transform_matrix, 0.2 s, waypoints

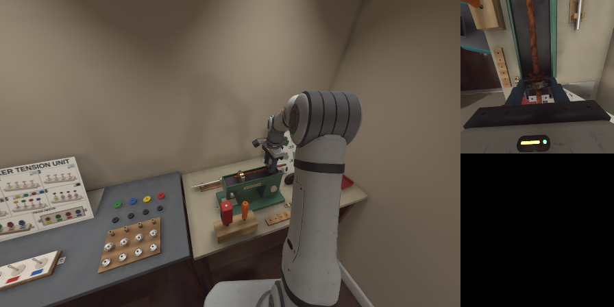R 597 -69 228, 0 0 -100, 96 28 0, 50. Base. Camera 12 146 766, 79 -3 -62, -4 -100 0
matrix: -0.278 0.961 0.002 0.597 0.961 0.278 0.003 -0.069 0.002 0.003 -1.000 0.228; gripper: 0.050
base: 0.000 0.000 0.000

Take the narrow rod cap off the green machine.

matrix: 0.105 0.994 0.003 0.591 0.994 -0.105 0.000 -0.071 0.000 0.003 -1.000 0.280; gripper: 0.037
